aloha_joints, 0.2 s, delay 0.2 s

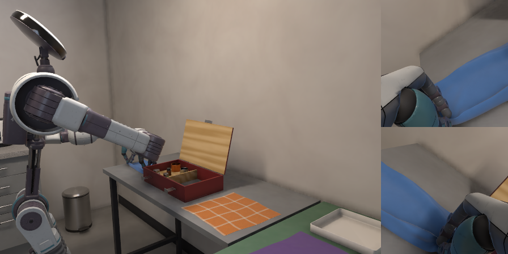R joints 70 -2 -93 85 25 -81 83, 581 316 877, 0 0 -100, 99 16 0, 0, tips 21 54 150, 31 65 153, 6 67 153. L joints -4 56 7 106 42 -57 23, 544 569 878, 0 1 -100, -99 -17 0, 0, tips 22 -50 152, 29 -68 154, 6 -66 152. Torso joints 561. Base. Camera -75 -1516 1493, 46 87 -18, 88 -47 -3
[-0.078, 0.974, 0.124, 1.847, 0.736, -0.993, 0.393, 0.00, 0.022, -0.050, 0.152, 0.029, -0.068, 0.154, 0.006, -0.066, 0.152, 1.224, -0.029, -1.615, 1.491, 0.438, -1.410, 1.457, 0.00, 0.021, 0.054, 0.150, 0.031, 0.065, 0.153, 0.006, 0.067, 0.153, 0.561, 0.000, 0.000, 0.000]

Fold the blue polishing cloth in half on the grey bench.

[-0.120, 0.967, 0.145, 1.864, 0.727, -0.982, 0.397, 0.00, 0.024, -0.066, 0.145, 0.029, -0.055, 0.149, 0.006, -0.063, 0.151, 1.190, -0.024, -1.602, 1.513, 0.404, -1.434, 1.452, 0.00, 0.023, 0.066, 0.146, 0.030, 0.055, 0.149, 0.006, 0.063, 0.151, 0.561, 0.000, 0.000, 0.000]
